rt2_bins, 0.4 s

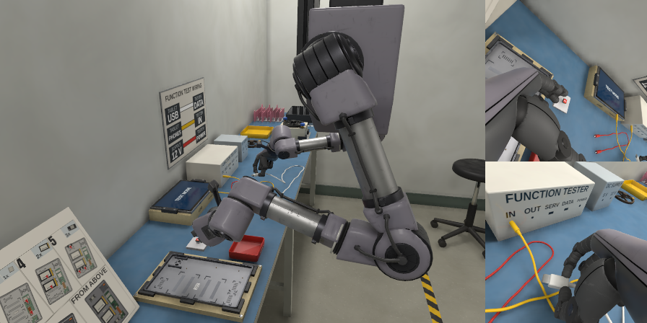R 340 -441 859, 20 22 -96, 51 -85 -8, 4, tips 16 33 108, 22 58 110, 5 45 62, -12 43 56, -28 41 51. L 311 120 985, 4 -97 -23, -81 -17 57, 96, tips 15 12 123, 26 -105 124, 5 -106 125, -16 -106 122, -40 -102 103. Base. Camera 1 882 1440, 28 -89 -35, -96 -28 -3

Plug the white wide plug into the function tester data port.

0 142 90 129 127 128 75 255 128 130 127 128 126 127 128 128 128 128 128 128 128 128 128 128 128 128 128 128 128 0 128 128 128 128 128 128 128 128 128 128 128 128 128 128 128 128 128 128
